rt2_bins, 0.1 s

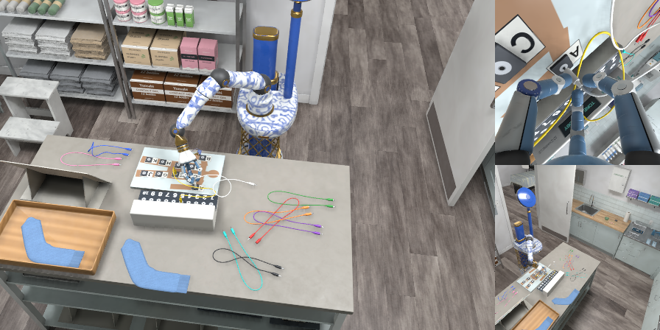R 618 -273 71, 61 39 -69, 59 36 72, 17, tips 0 -17 146, 14 8 146, -14 8 146. Base. Camera 1945 115 1796, -64 -6 -76, -11 99 1

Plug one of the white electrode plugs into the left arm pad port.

0 128 128 128 128 128 128 232 128 130 128 126 127 128 130 127 128 128 128 128
